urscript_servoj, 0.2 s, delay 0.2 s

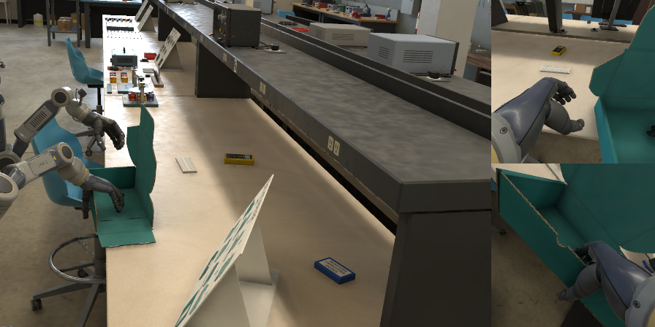R joints 71 61 -113 121 23 -58 49, 418 -156 891, 8 1 -100, 95 29 8, 87, tips 15 -2 125, 21 100 126, 3 99 123, -12 91 122, -26 88 109. L joints 19 16 -21 121 19 -85 44, 482 115 1009, 20 -59 -78, -95 -33 0, 49, tips 15 -15 125, 21 -79 125, 4 -79 125, -13 -79 122, -28 -81 109. Torso joints 606. Base. Camera 279 -1758 1623, 33 88 -33, 94 -33 7
servoj([1.2363, 1.0607, -1.9696, 2.1127, 0.4000, -1.0120, 0.8624]) # right
rq_move(25) # right
set_thumb([0.015, -0.002, 0.125]) # right
set_index([0.021, 0.100, 0.126]) # right
set_middle([0.003, 0.099, 0.123]) # right
set_ring([-0.012, 0.091, 0.122]) # right
set_little([-0.026, 0.088, 0.109]) # right
servoj([0.3297, 0.2756, -0.3652, 2.1155, 0.3233, -1.4917, 0.7608]) # left
rq_move(126) # left
set_thumb([0.015, -0.015, 0.125]) # left
set_index([0.021, -0.079, 0.125]) # left
set_middle([0.004, -0.079, 0.125]) # left
set_ring([-0.013, -0.079, 0.122]) # left
set_little([-0.028, -0.081, 0.109]) # left
set_torso([0.606])
set_base([0.000, 0.000, 0.0000])

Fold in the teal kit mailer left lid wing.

servoj([1.1943, 1.0680, -1.9618, 2.0602, 0.4739, -1.0338, 0.8460]) # right
rq_move(61) # right
set_thumb([0.015, -0.003, 0.125]) # right
set_middle([0.004, 0.089, 0.126]) # right
set_little([-0.027, 0.092, 0.108]) # right
servoj([0.4204, 0.3205, -0.2451, 1.9207, 0.7503, -1.3750, 0.5951]) # left
set_thumb([0.014, -0.016, 0.125]) # left
set_ring([-0.013, -0.078, 0.122]) # left
set_torso([0.605])
